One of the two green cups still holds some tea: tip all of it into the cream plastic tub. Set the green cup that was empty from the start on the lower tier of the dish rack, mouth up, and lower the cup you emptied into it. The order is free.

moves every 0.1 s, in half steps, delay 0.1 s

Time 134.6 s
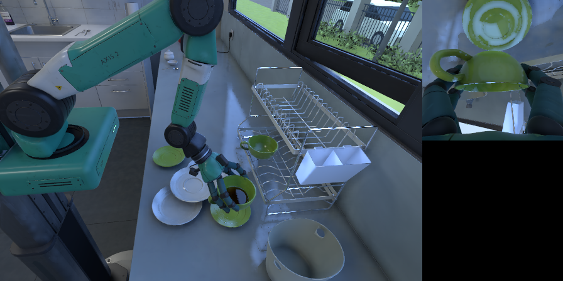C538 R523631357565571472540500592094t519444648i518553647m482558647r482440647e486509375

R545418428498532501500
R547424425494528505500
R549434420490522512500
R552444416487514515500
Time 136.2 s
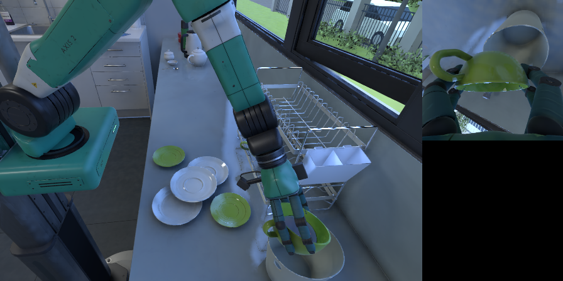C538 R547608315541577452535536587094t519444648i518553647m482558647r482440647e478498351

hold
hold
hold
hold
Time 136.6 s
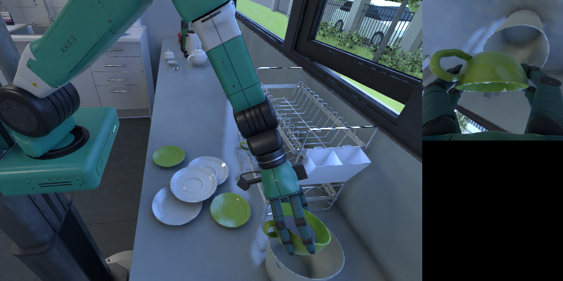C538 R547608315541577452535536587094t519444648i518553647m482558647r482440647e478498351

hold
hold
hold
R500500500497496504500
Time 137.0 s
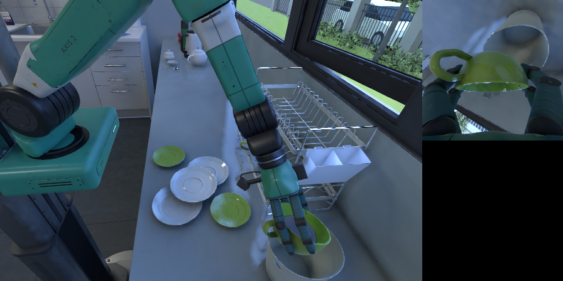C538 R547608315541577452535536587094t519444648i518553647m482558647r482440647e478498351

R500502500496494506500
R502504499495488512500
R504504498495482516500
R505504497492474520500
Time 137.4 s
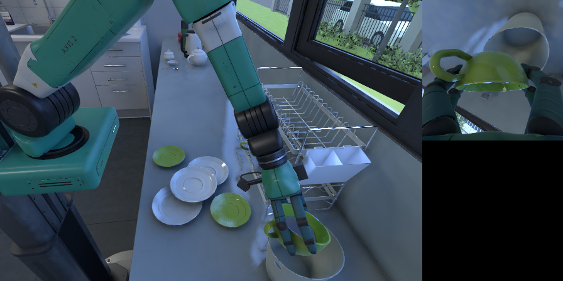C538 R547608315540578452527540587094t519444648i518553647m482558647r482440647e478498351

R507502496490470521500
R509502496490468521500
R509502496491468522500
R509502496488468521500
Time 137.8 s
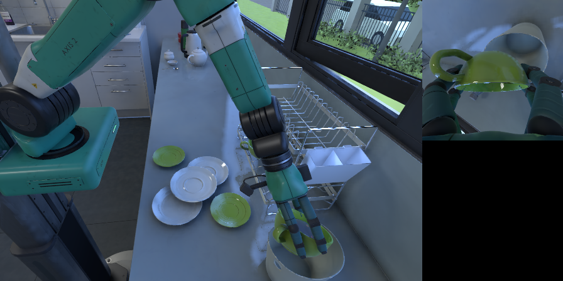C538 R549609315538581455503548588094t519444648i518553647m482558647r482440647e479499349

R509502496488468521500
R508502498487466520500
R508500498487466520500
R506498499487466518500
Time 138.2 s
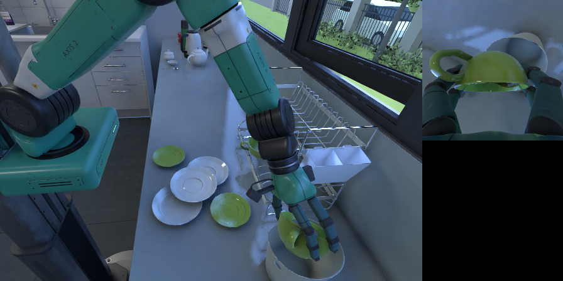C538 R551610314536583457476553582094t519444648i518554647m482558647r482440647e480501349

R506496499484468517500
R504496498484466517500
R504496498483466515500t499511501r501531501
R503496496482468513500
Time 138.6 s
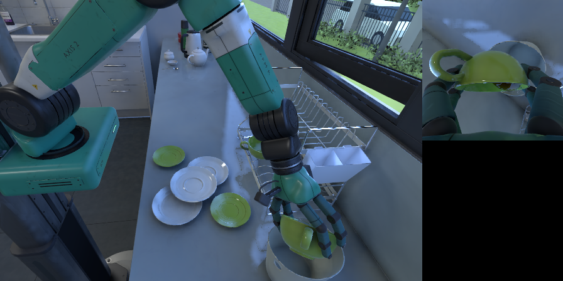C538 R552610314536583456452556567094t519444648i518553647m482558647r482440647e480501349

R504498496479468513500
R504498494477470512500
R504498494476472510500
R503498492473472509500
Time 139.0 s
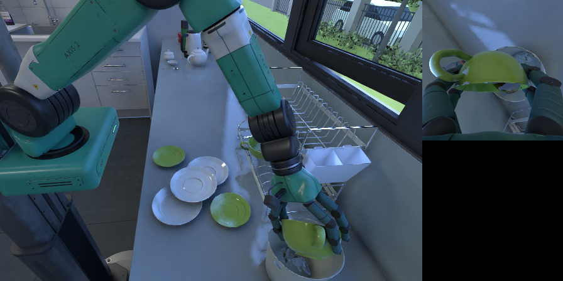C538 R553609312539579453435560547094t518444648i518553647m482558647r482440647e481502349

R503498492471472505500
R504498494469474504500
R505498497468478503500
R504498500466478504500
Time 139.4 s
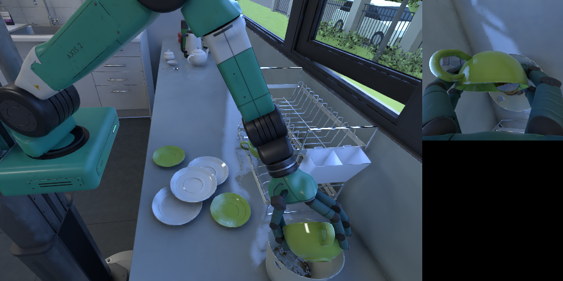C538 R554609311545571445426563521094t518444648i518553647m482558647r482440647e483503351

R506498504465480502500
R504496507465482502500
R502498513465484502500
R501496515467486501500
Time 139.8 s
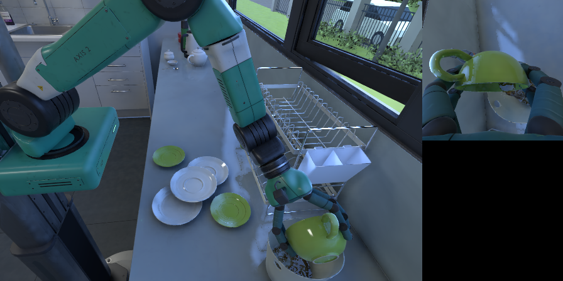C538 R555608311552557437423564495094t518444648i518553647m482558647r482440647e486507355

R500498513470488499500
R500498509478492500500
R498500505487496500500
R497500504493498499500
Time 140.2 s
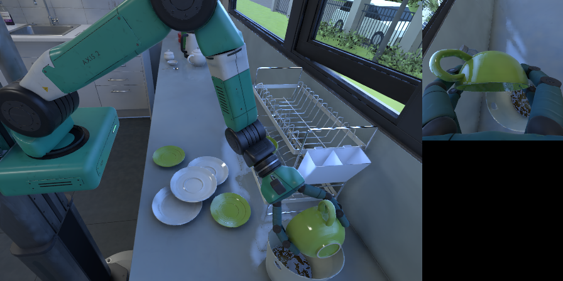C538 R555607313557546431424561478094t518444648i518553647m482558647r482440647e488510358

hold
hold
hold
hold
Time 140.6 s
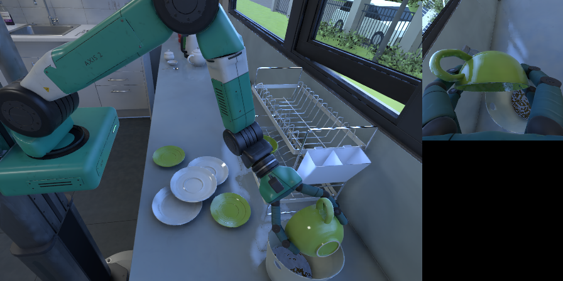C538 R555608314557544431425561476094t518444648i518553647m482558647r482440647e488511358

hold
R501496497505502497500
R501492493513506494500
R498488487523514488500
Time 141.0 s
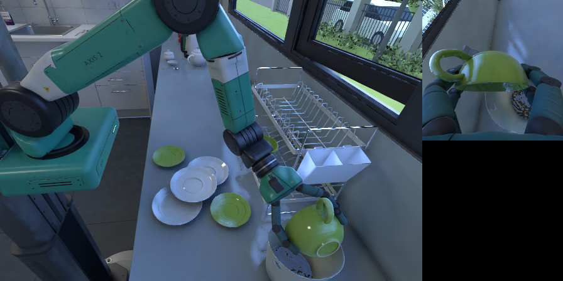C538 R555607313557545431425563478094t518444648i518553647m482558647r482440647e488510357

R496486487534522483500
R493484490545530478500
R493482495550534475500
R492484502553538476500
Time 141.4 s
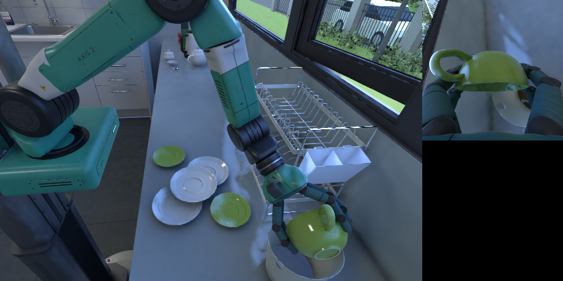C538 R554605311552555435433574508094t518444648i518553647m482558647r482440647e483504355

R492488506551540477500
R492492511549542478500
R491496513548542480500
R486500525544536480500
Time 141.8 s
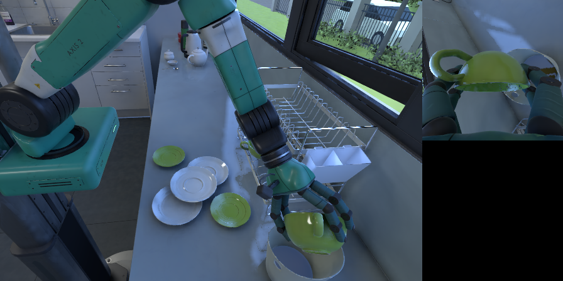C538 R552603313545568443453573550094t518444648i518553647m482558647r482440647e479499353

R479502542539530480500
R467506568532518479500
R458508590526510480500
R451512607521502480500
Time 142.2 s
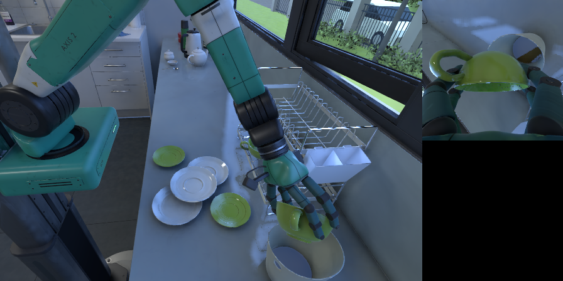C538 R548604323546575454474562575094t518444648i518553647m482558647r482440647e475494357

R450514614519500479500
R449514617519498479500
R453514620519500479500
R460514621521502480500
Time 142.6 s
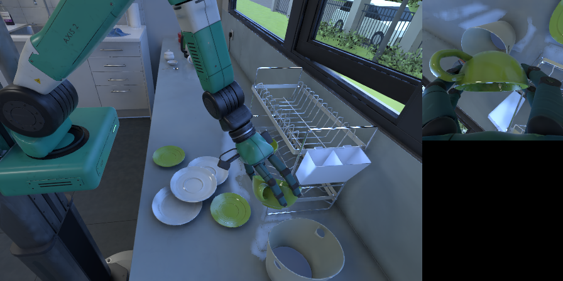C538 R538607346557574464482554582094t518444648i518553647m482558647r482440647e472491368

R471516622523504484500
R486516623528506488500
R496518627530506489500
R504518628533508490500
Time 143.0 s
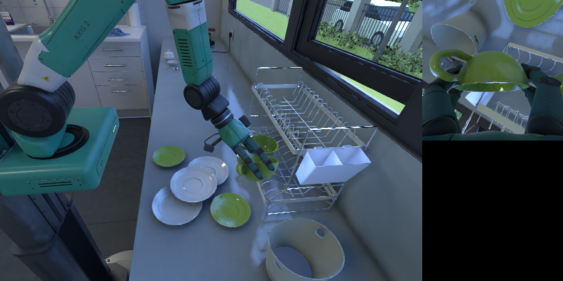C538 R533610371564572474491541591094t518444648i518553647m482558647r482440647e471493383

R505518627534508492500
R507516626534508492500
R506518624534508492500
R512518619532508493500
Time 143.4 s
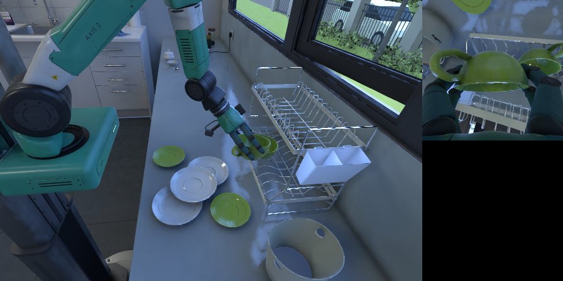C538 R535614397567573486498520598094t518444648i518553647m482558647r482440647e470498396

R517518610528506493500
R523516587520504495500
R527514563514504497500
R525508537508502498500
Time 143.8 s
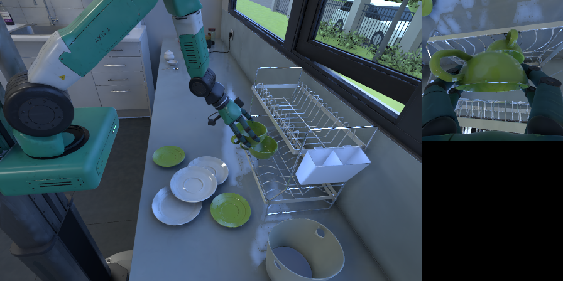C538 R539618419570571496504502600094t518444648i518553647m482558647r482440647e470504404

R521504519t500511501r500532501
hold
hold
R500498500
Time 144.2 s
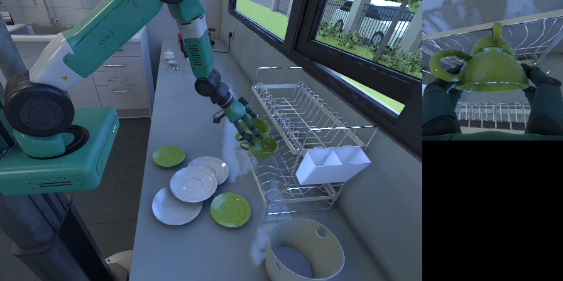C538 R542619421571571497504501600094t519444648i518553647m482558647r482440647e471506405

hold
hold
R506502499
R513504500
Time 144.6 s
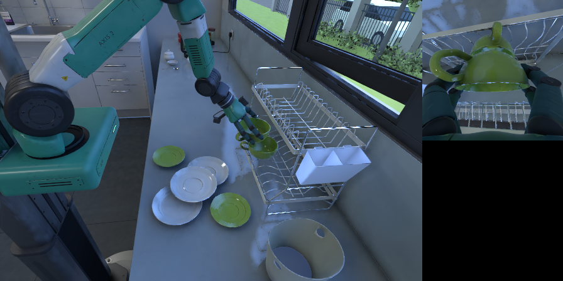C538 R542619421571571497504501600094t519444648i518553647m482558647r482440647e471506405

R526508498
R535512498
R539518498
R536520500502500499500
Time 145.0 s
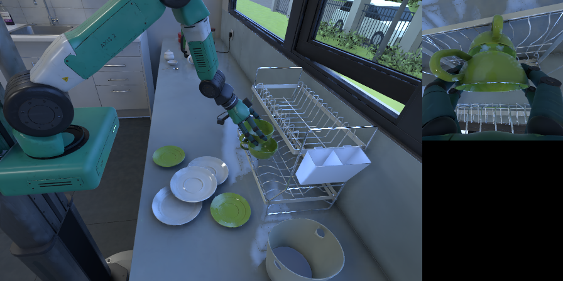C538 R548621421571571497504501600094t519444648i518553647m482558647r482440647e475510404

R527522500
R520522499
R513520498
R506516499t500508501i500480500m500477501r500525502
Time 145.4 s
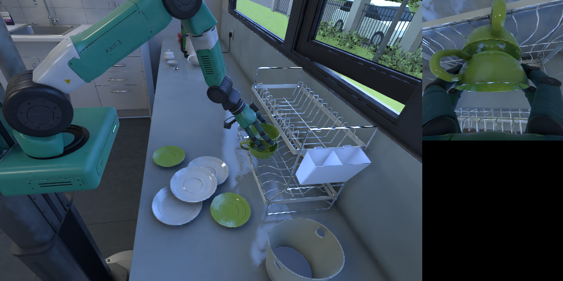C538 R553625421571571497504500600094t519444648i518553647m482558647r482440647e478515404

R502512499t500503500i500493500m500492501r500508501
R500506500t500499500i500501500m500501500r500499500
Rt500497500i500503500m500503500r500497500
hold
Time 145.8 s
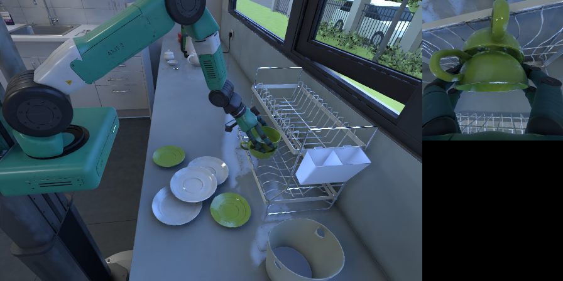C538 R554628421571571497504500600098t519441648i518556647m482561647r482437646e479516405

hold
Rt500497500i500506500m500503500r500497500
Rt500496499i500508500m500504500r500498500
Rt499496499i500508499m500503500r500500501
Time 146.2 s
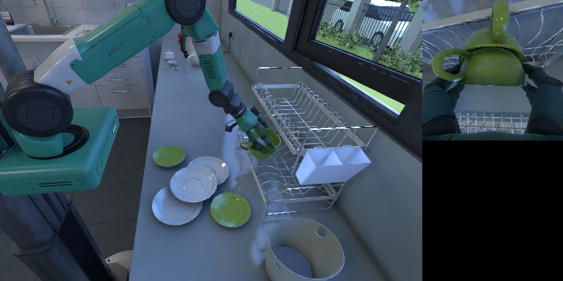C538 R554627421571570497504500600107t519438648i518561647m482564647r482434646e479516405

Rm500501500r500502500
Rt500496500i500504500m500503500r500498500
Rt500496500r500497500
hold
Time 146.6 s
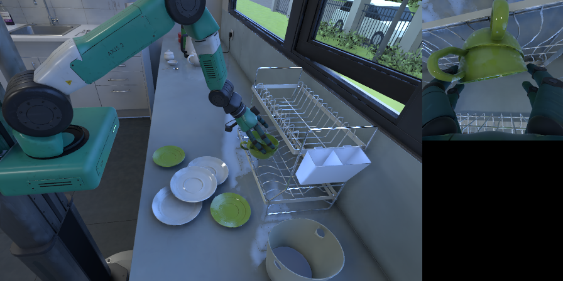C538 R554627421571571497504500600119t518433647i518568646m482568646r482433647e479516405

hold
hold
hold
hold
